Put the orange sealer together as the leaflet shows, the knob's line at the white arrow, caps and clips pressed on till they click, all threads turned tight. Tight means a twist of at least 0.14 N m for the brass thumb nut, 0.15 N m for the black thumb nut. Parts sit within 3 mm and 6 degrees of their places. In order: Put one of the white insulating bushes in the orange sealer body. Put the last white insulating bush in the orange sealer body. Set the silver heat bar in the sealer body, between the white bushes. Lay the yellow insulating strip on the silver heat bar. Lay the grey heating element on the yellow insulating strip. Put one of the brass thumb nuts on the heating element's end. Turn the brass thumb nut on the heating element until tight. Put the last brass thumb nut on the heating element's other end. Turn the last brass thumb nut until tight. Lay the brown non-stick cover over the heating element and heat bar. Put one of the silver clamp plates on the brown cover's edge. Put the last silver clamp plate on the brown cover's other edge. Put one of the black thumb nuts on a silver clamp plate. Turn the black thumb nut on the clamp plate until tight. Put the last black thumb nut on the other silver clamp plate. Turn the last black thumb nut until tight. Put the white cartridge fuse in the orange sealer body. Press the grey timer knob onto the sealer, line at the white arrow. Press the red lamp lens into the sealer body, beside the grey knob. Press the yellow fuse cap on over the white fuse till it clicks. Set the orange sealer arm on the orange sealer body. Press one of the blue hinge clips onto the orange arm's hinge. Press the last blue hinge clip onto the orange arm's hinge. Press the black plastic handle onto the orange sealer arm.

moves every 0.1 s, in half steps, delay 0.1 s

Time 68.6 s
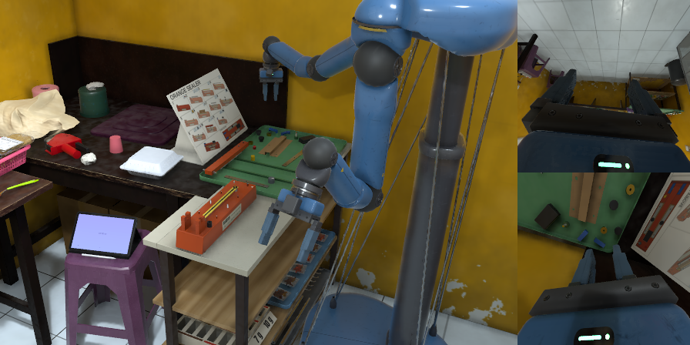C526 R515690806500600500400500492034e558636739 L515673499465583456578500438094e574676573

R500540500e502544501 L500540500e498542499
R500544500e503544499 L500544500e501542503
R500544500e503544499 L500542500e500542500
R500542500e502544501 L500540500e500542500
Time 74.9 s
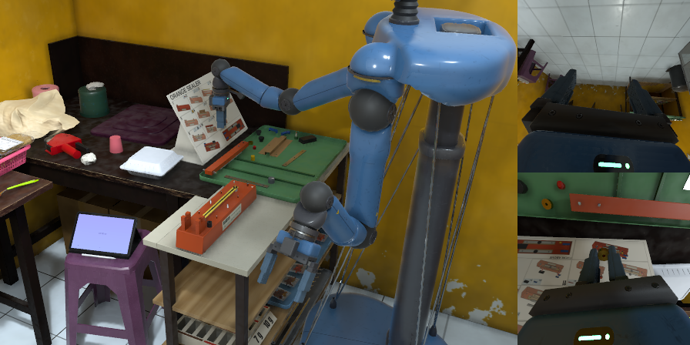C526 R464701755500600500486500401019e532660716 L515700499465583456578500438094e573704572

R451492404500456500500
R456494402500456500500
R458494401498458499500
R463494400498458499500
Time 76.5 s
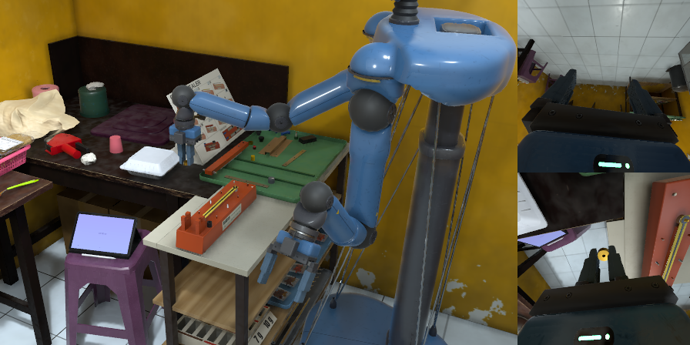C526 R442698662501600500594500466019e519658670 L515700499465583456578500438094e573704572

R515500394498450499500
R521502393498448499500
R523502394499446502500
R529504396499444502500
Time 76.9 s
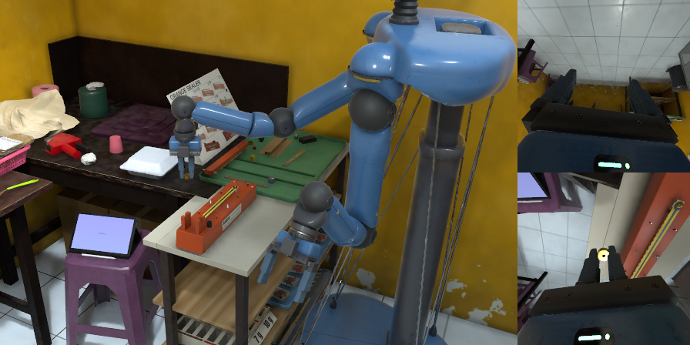C526 R446699638501600500600499505019e521657658 L515700499465583456578500438094e573704572

R532506399500442500500
R534508400500440500500
R537510403498438499500
R536514415498442499500
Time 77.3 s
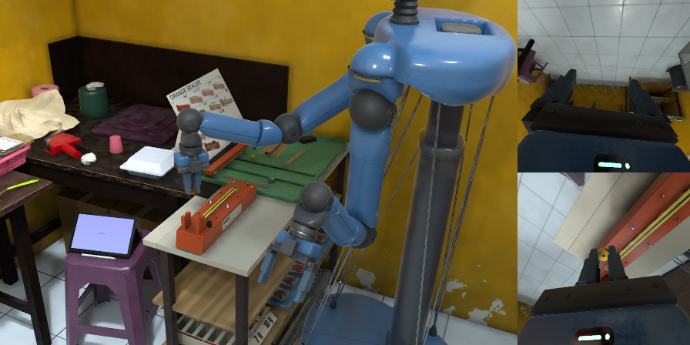C526 R453700615500600500587500549019e525658646 L515700499465583456578500438094e573704572

R533516431500450500500
R523516453500464500500
R515518473500478500500
R506516489500490500500
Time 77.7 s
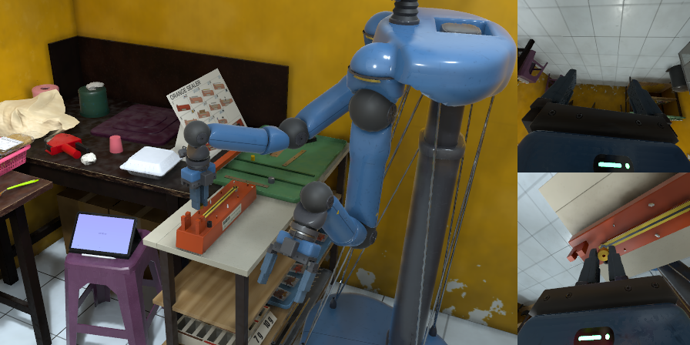C526 R459704601500600500566500575019e529658638 L515700499465583456578500438094e573704572

R501512498
R500510500
R500508500
R500506500
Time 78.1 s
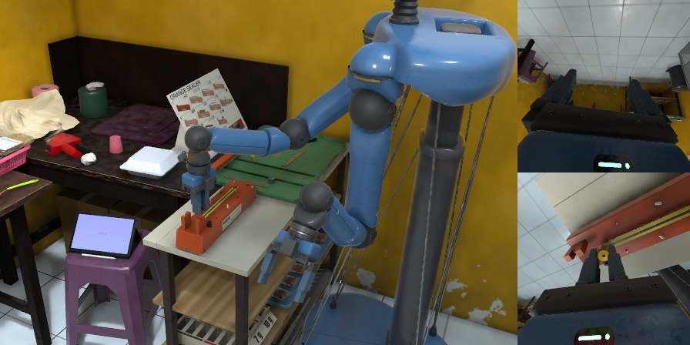C526 R460707601500600501564500577019e529659638 L515700499465583456578500438094e573704572

R502504501
R502504501
hold
hold
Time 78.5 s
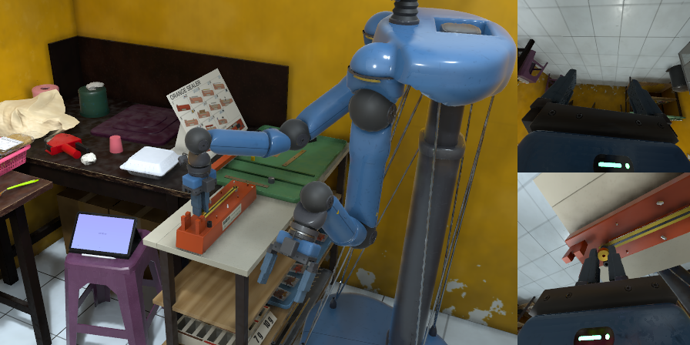C526 R460708600500600500564500577019e530659638 L515700499465583456578500438094e573704572

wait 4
R500504500
R502508501498500499500
R502510501
R500510500
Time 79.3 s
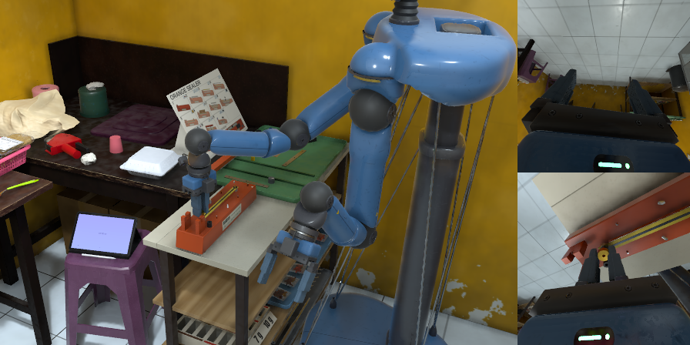C526 R460709600500600500564500577019e530659638 L515700499465583456578500438094e573704572

R500510500
R500510500
hold
hold
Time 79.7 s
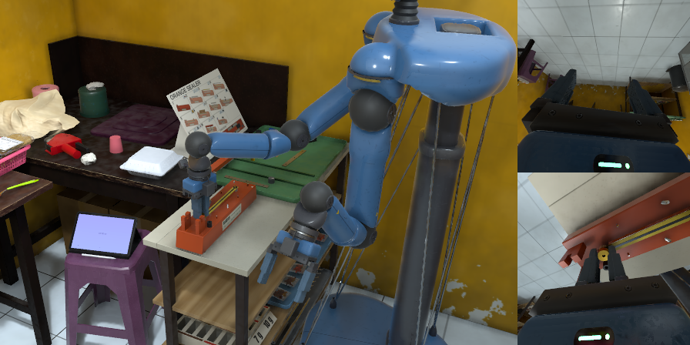C526 R460711600500600500564500577019e530660638 L515700499465583456578500438094e573704572

hold
R500502500500526500500
R500502500500556500500
R500502500500584500500
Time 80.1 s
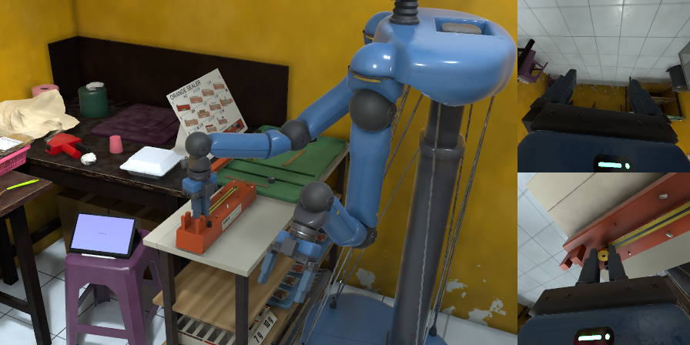C526 R460711600500600500574500567019e530660638 L515700499465583456578500438094e573704572

R499502502500604500500
R499502502500612500500
R499502502500614500500
R500502500500616500500
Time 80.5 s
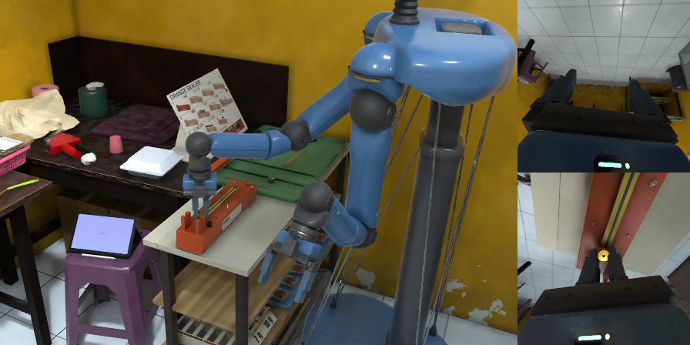C526 R460711600500600500600500495019e530660638 L515700499465583456578500438094e573704572

R500502500500616500500
R500502500500614500500
R500502500500614500500
R500502500500614500500
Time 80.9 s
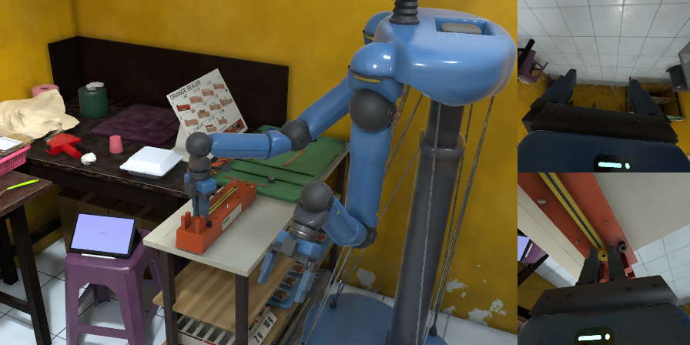C526 R460712600500600500560500420019e530660638 L515700499465583456578500438094e573704572

R500502500500614500500
R500502500500616500500
R500502500500616500500
R500502500500614500500
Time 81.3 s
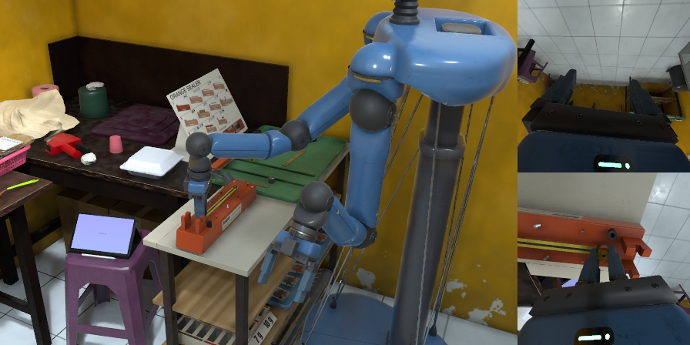C526 R460712600500600500477500403019e530660638 L515700499465583456578500438094e573704572

R500502500500614500500
R500502500500616500500
R500502500500616500500
R500502500500614500500
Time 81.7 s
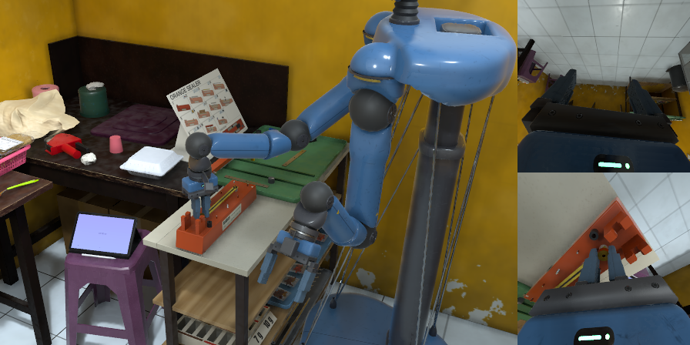C526 R460712600500600500411500455019e530660638 L515700499465583456578500438094e573704572

R500502500500614500500
R500502500500614500500
R500502500500612500500
R500502500500594500500
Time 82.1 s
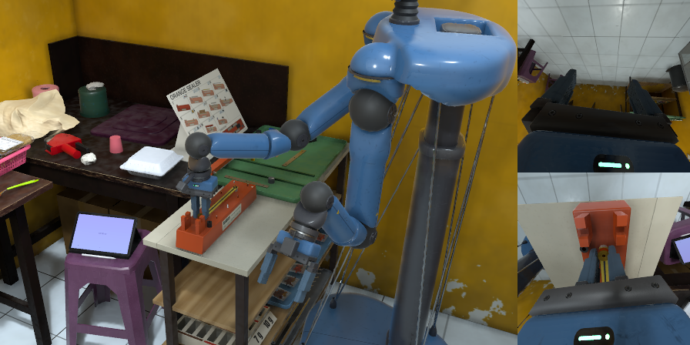C526 R460712600500600500408500539019e530660638 L515700499465583456578500438094e573704572

R500502500500568500500
R500502500500538500500
hold
hold
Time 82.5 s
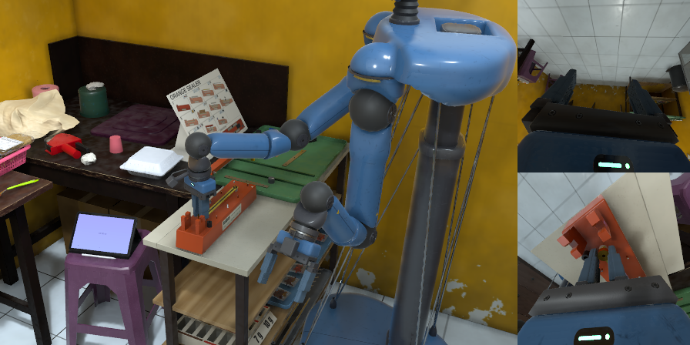C526 R460712600500600500433500574019e530660638 L515700499465583456578500438094e573704572

R500502500500500500510
R500502500500500500509
hold
hold
hold
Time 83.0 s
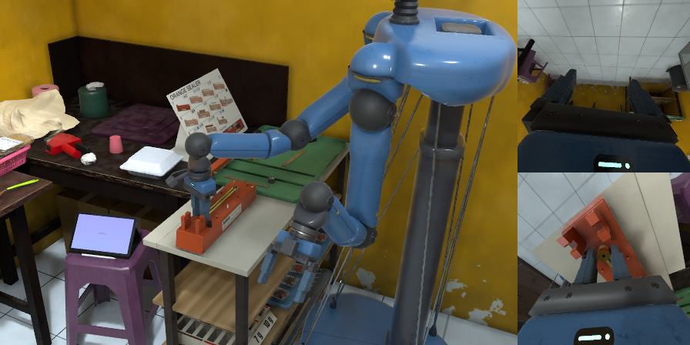C526 R460712600501600500433500575029e530660638 L515700499465583456578500438094e573704572

hold
R500498500500494500500
R500498500500474500500
R500500500500448500500
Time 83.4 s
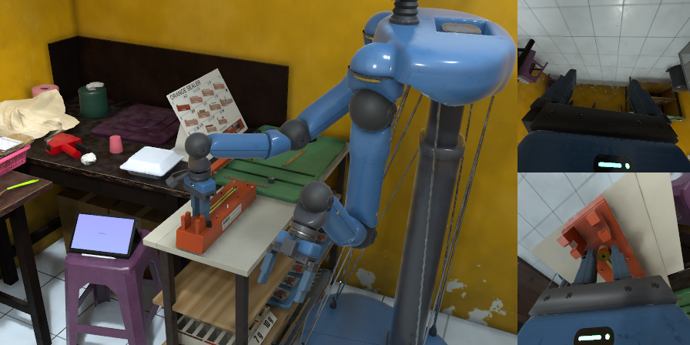C526 R460712600501600500430500571028e530659638 L515700499465583456578500438094e573704572

R502500501500420500500
R502500501500402500500
R500498500500394500500
R500498500500390500500
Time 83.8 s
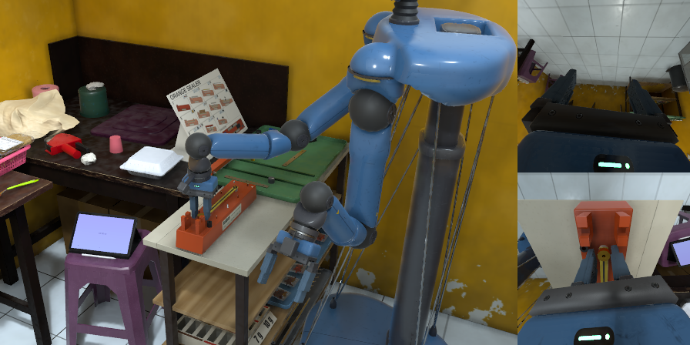C526 R460712600500600501401500515028e530660638 L515700499465583456578500438094e573704572

R500498500500390500500
R500500500500392500500
R500500500500392500500
R502500501500390500500
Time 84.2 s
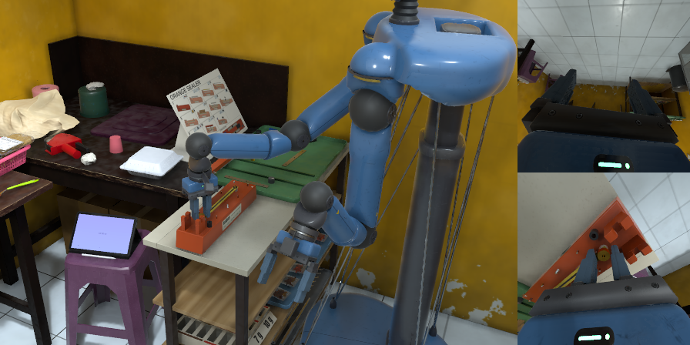C526 R460712600500600500423500437028e530660638 L515700499465583456578500438094e573704572

R502498501500390500500
R500498500500392500500
R500500500501392498500
R499500502501390498500
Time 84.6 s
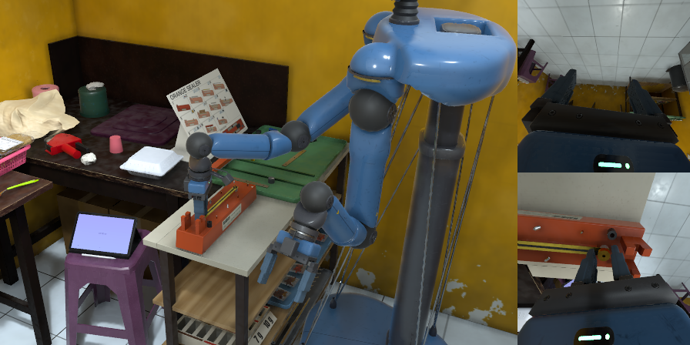C526 R460712600500600500496500400028e530661638 L515700499465583456578500438094e573704572

R499498502500390500500
R500498500499392502500
R500500500500392500500
R500500500500390500500
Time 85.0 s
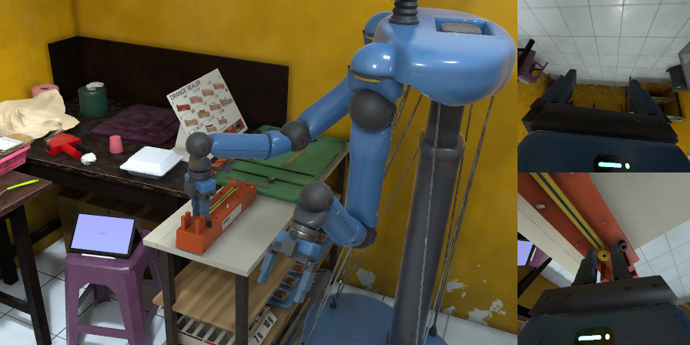C526 R460712601500600500571500430028e530661638 L515700499465583456578500438094e573704572

R500498500500392500500
R500500500502392501500
R500500500500390500500
R502498501500390500500
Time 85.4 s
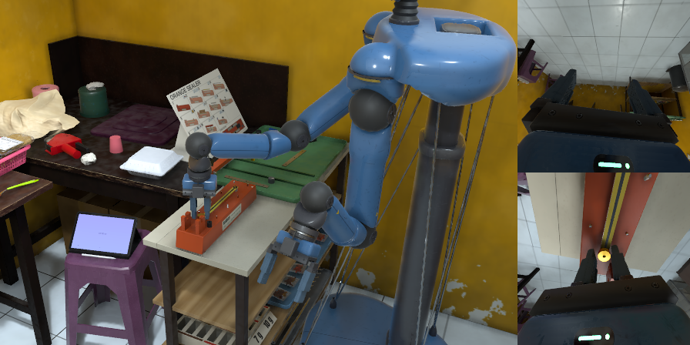C526 R460712601500600500600500506028e530660638 L515700499465583456578500438094e573704572

R500498500500392500500
R501500498500392500500
R500498500500390500500
R502500501500394500500
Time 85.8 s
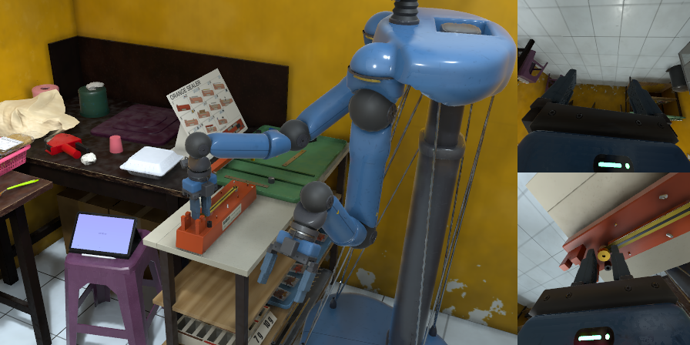C526 R460712600500600500562500579028e530660638 L515700499465583456578500438094e573704572

R500500500500412500500
R500500500500434500472
R500498500500464500500
hold
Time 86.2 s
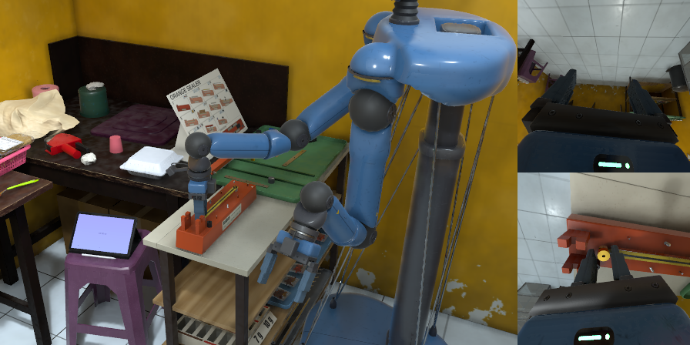C526 R460712600500600500507500600028e530660638 L515700499465583456578500438094e573704572

hold
hold
hold
R500500500500504500500
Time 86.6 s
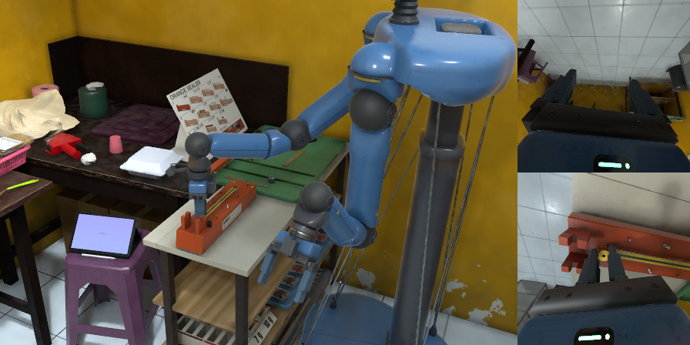C526 R460712600501600500505500600019e530660638 L515700499465583456578500438094e573704572

R500500500500526500500
R500500500499552502500
R500500500499580502500
R500500500500600500500
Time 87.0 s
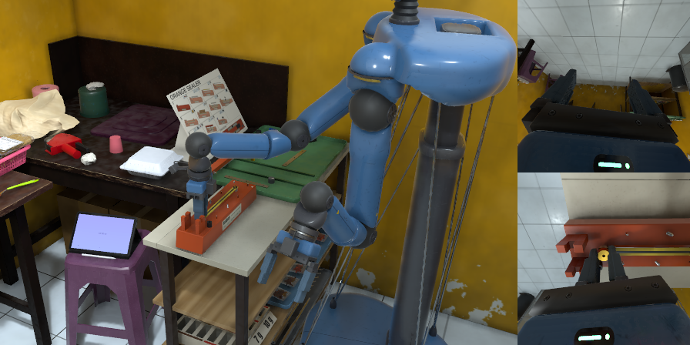C526 R460712600500600500533500594019e530660638 L515700499465583456578500438094e573704572

R500500500500606500500
R500500500500608500500
R500500500500610500500
R500500500500610500500
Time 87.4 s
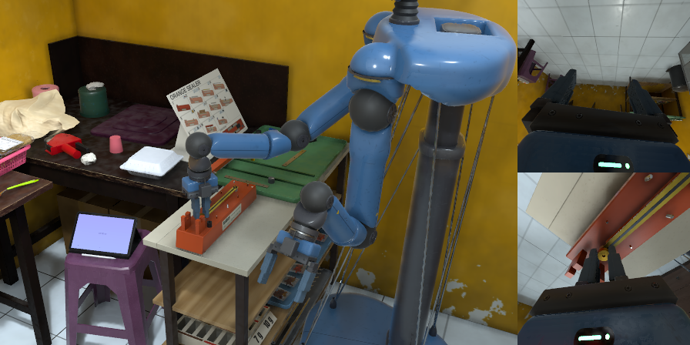C526 R460712600500600500592500540019e530660638 L515700499465583456578500438094e573704572

R500500500500608500500
R500500500500608500500
R499500502500610500500
R499500502499610502500
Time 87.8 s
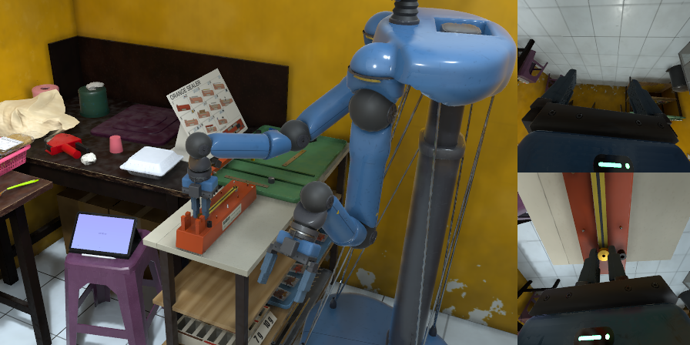C526 R460712600500600500591500459019e530660638 L515700499465583456578500438094e573704572

R499500502499608502500
R500500500500608500500
R500500500500610500500
R499500502500610500500
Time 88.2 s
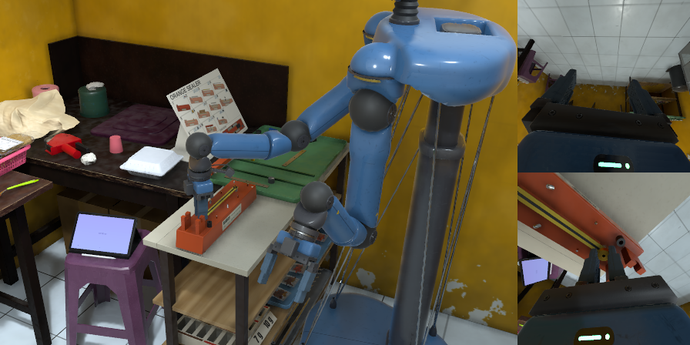C526 R460712600500600500531500405019e530660638 L515700499465583456578500438094e573704572

R499500502500610500500
R499500502500608500500
R499500502500608500500
R499500502500610500500
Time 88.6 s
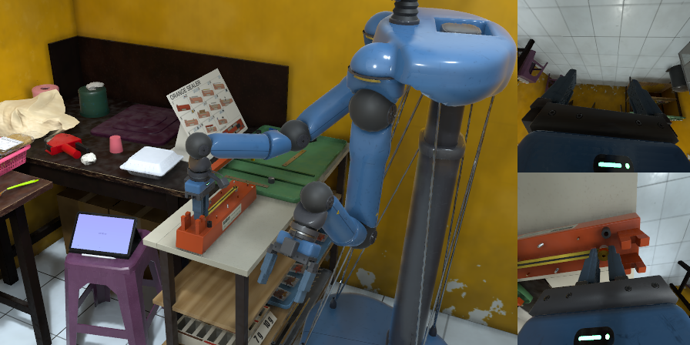C526 R460712600500600500450500414019e530660638 L515700499465583456578500438094e573704572

R499500502500610500500
R499500502500608500500
R499500502500608500500
R499500502500610500500
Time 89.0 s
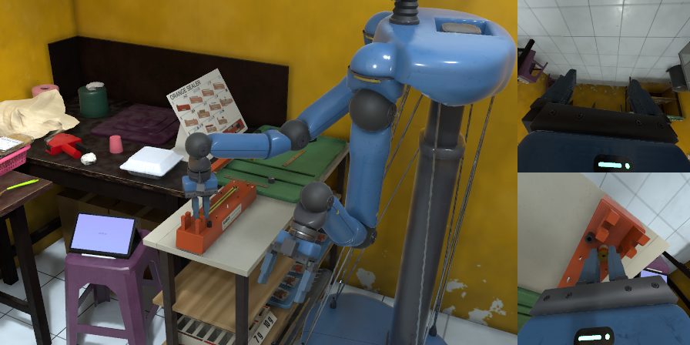C526 R460712600500600500402500480019e530660638 L515700499465583456578500438094e573704572

R499500502500610500500
R499500502500606500500
R501500503500588500500
R501500503500566500500
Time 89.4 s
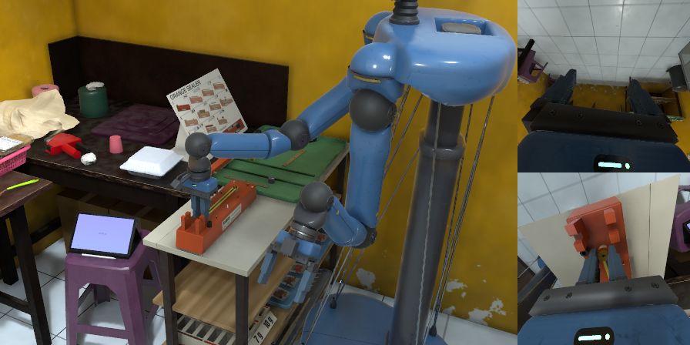C526 R460712600500600500418500557019e530660638 L515700499465583456578500438094e573704572

R501500503500536500500
hold
hold
R499500502500500500510
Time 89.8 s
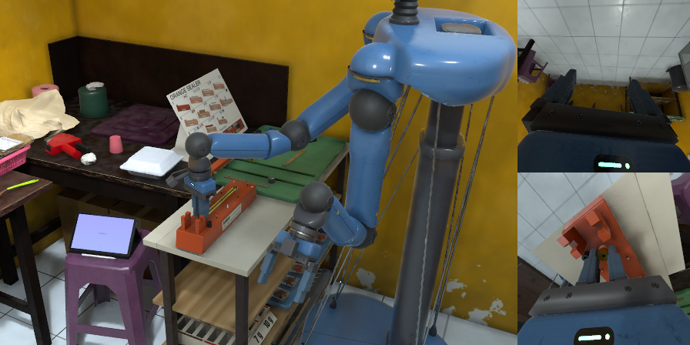C526 R460712600500600500433501574019e530660638 L515700499465583456578500438094e573704572

R499500502500500500509
hold
hold
hold
hold
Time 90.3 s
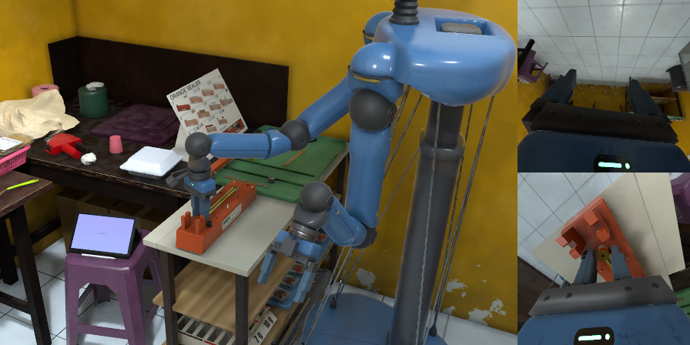C526 R460712601500600500433501574028e530660638 L515700499465583456578500438094e573704572

R503500499500494500500
R503500499500474500500
R500498500500448500500
R500498500500420500500
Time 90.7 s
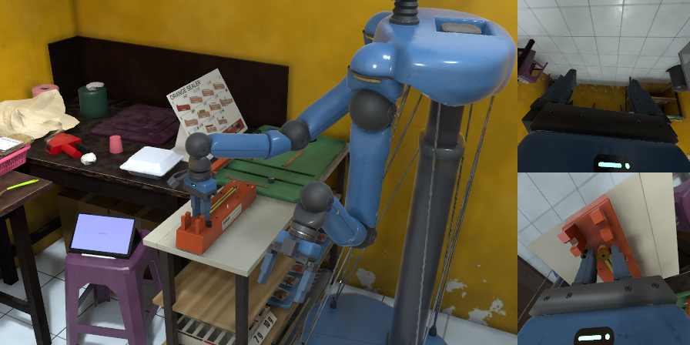C526 R460712601500600500423501564028e530660638 L515700499465583456578500438094e573704572

R500500500500400500500
R500500500500394500500
R500498500500392500500
R500500500500392500500
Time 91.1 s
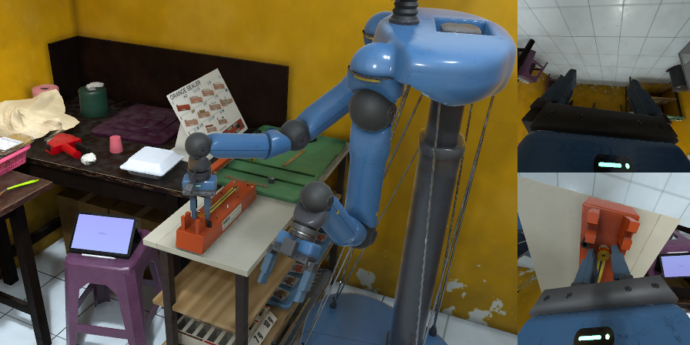C526 R460712601500600500400500494028e530660638 L515700499465583456578500438094e573704572

R500500500500390500500
R502500501500390500500
R502500501500392500500
R500500500500390500500
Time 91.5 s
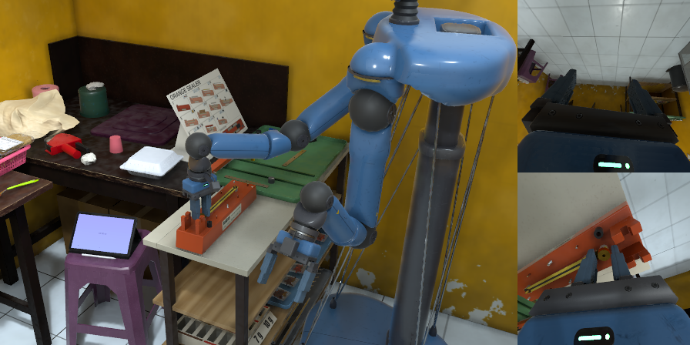C526 R460712601500600500438500422028e530660638 L515700499465583456578500438094e573704572

R500498500500390500500
R500498500500392500500
R500500500500392500500
R500500500500392500500
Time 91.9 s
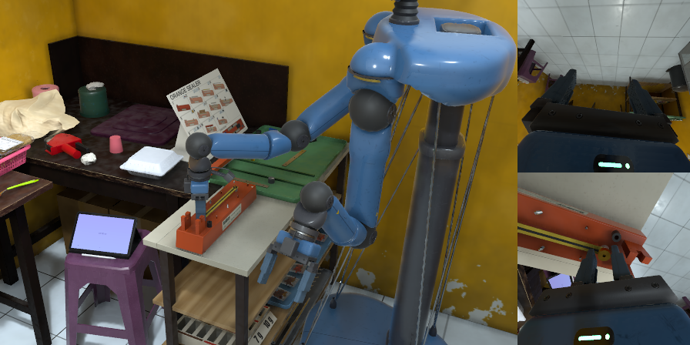C526 R460712601500600500517500401028e530660638 L515700499465583456578500438094e573704572

R500500500500390500500
R500498500500390500500
R500498500500392500500
R500498500500392500500
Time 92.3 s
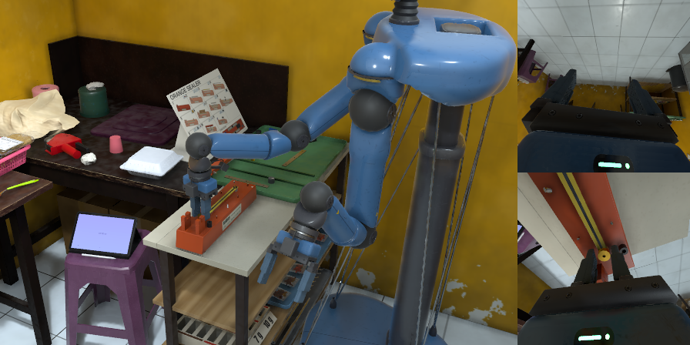C526 R460712601500600500585500447028e530660638 L515700499465583456578500438094e573704572

R500500500500390500500
R500500500500390500500
R500500500500392500500
R502500501499392502500
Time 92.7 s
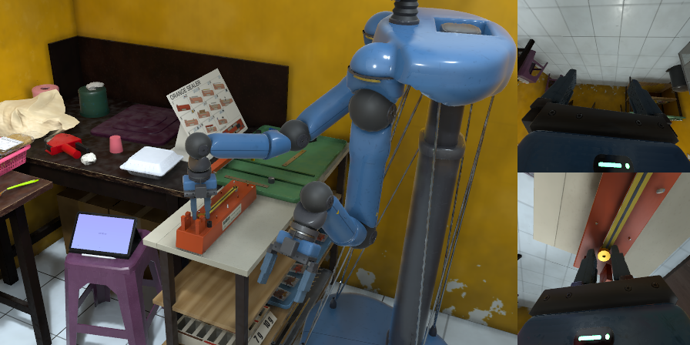C526 R460712601500600500596500528028e530660638 L515700499465583456578500438094e573704572

R502498501499392502500
R500498500500390500500
R500500500500394500500
R500500500500412500500
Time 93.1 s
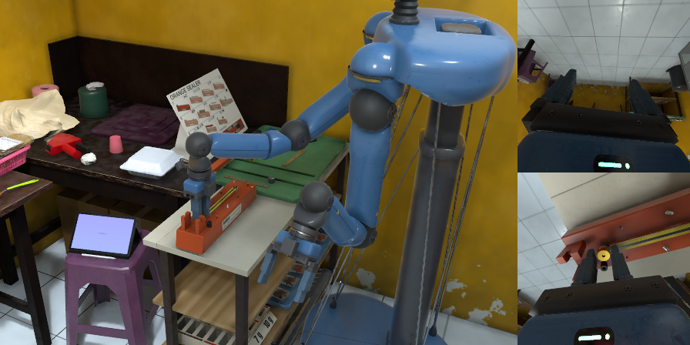C526 R460712601500600499544500590028e530660638 L515700499465583456578500438094e573704572

R500500500500436500472
R500500500500464500500
hold
hold
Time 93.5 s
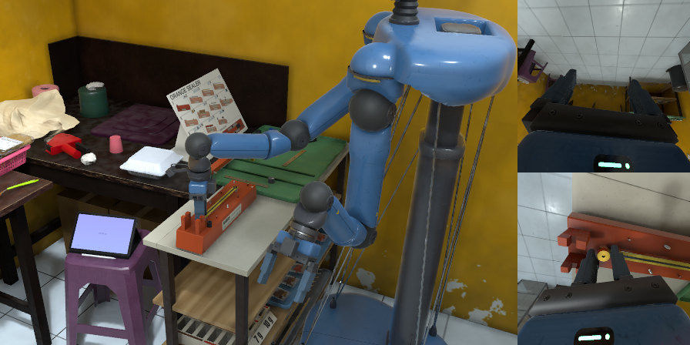C526 R460712600501600499505501600028e530660638 L515700499465583456578500438094e573704572

hold
hold
R502498501500504500500
R500498500500526500500
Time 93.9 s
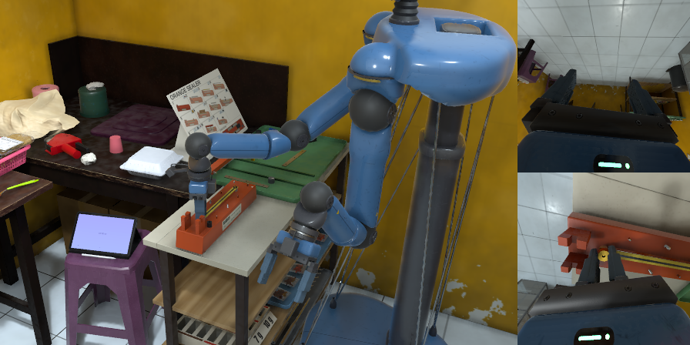C526 R460712600500600499505501600019e530660638 L515700499465583456578500438094e573704572

R500498500500552500500
R500498500500580500500
R500498500500600500500
R500498500500606500500
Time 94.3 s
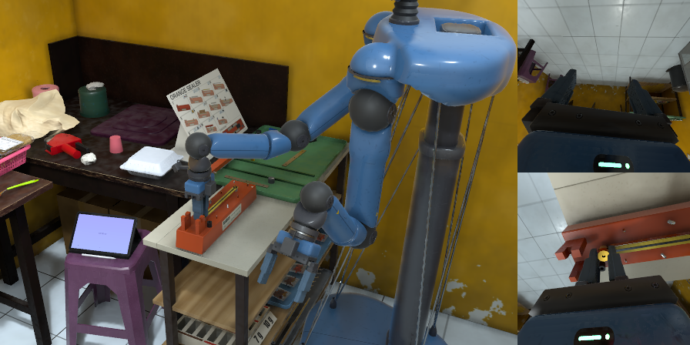C526 R460712600500600499550501586019e530660638 L515700499465583456578500438094e573704572

R500498500500608500500
R500498500500610500500
R500498500500610500500
R500498500500608500500
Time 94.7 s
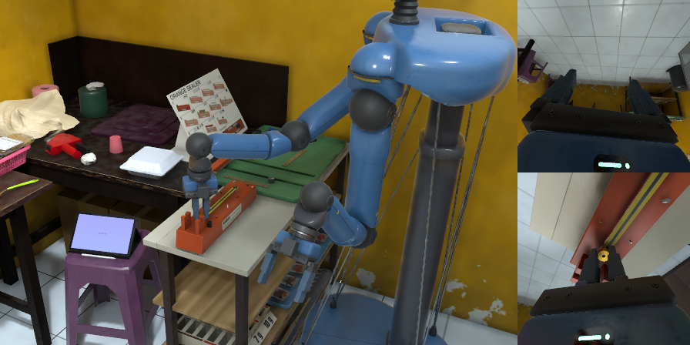C526 R460712600500600499598500520019e530661638 L515700499465583456578500438094e573704572

R500498500500608500500
R499498502500610500500
R499500502500610500500
R499500502500608500500
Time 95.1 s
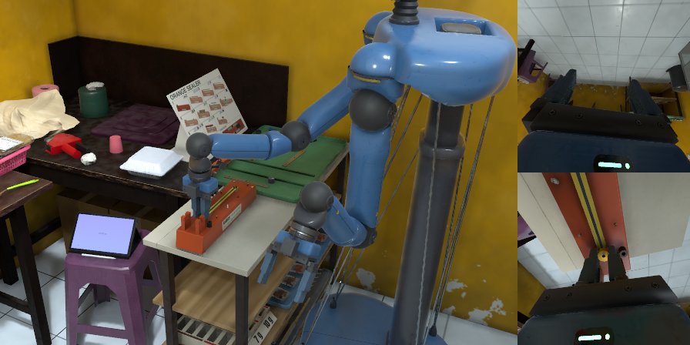C526 R460712600499600500581500441019e530661638 L515700499465583456578500438094e573704572

R500500500500608500500
R500500500500610500500
R499500502500610500500
R499500502500608500500
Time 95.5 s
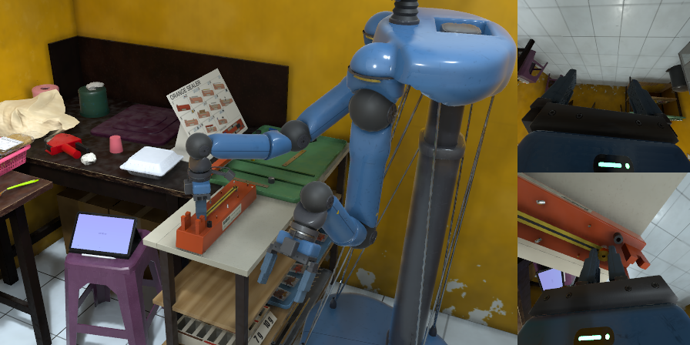C526 R460712600500600500510500400019e530660638 L515700499465583456578500438094e573704572

R499500502500610500500
R499500502500610500500
R499500502500608500500
R499500502500608500500
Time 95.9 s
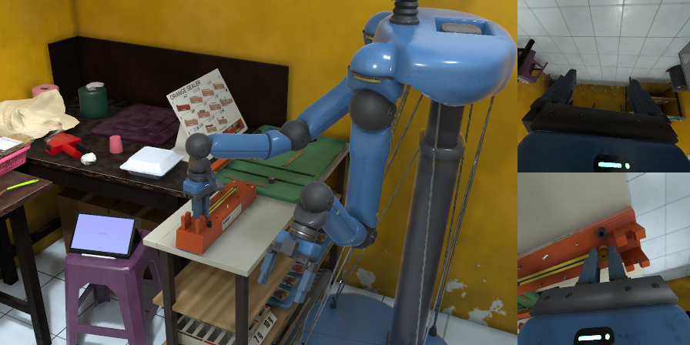C526 R460712600500600500433501426019e530660638 L515700499465583456578500438094e573704572

R499500502500610500500
R499500502500610500500
R499500502500610500500
R499500502500610500500
